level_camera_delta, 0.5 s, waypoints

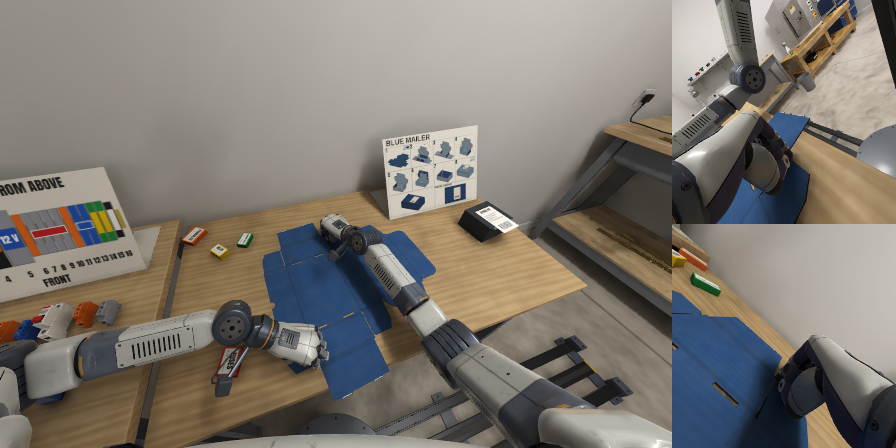R -45 606 555, -32 86 39, -55 -51 66, 0, tips 21 44 80, 17 47 124, 6 43 74, -10 40 66, -22 39 60. L -47 604 140, 33 94 -5, -93 33 16, 0, tips 21 -44 80, 18 -46 123, 6 -43 75, -10 -40 66, -22 -39 59. Base. Head 0 45. Camera 616, 0 71 71, 100 0 0

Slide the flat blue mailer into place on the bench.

R498464505499500500500t500500500i500498499m500500500r500500500l501500500 L502466493499501500500t500501500i499497501m500500500r500500501l500500500 B500500500
